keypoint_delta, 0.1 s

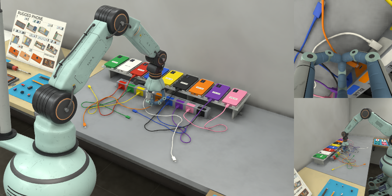R 30 999 1559, -3 100 -2, 55 3 83, 1, tips 0 -11 131, 8 1 134, -6 1 134. Base. Camera 1019, 0 53 85, 100 0 0

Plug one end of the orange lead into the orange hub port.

R503501506504499503499499495t500501499i493499495m508498496 B500500500
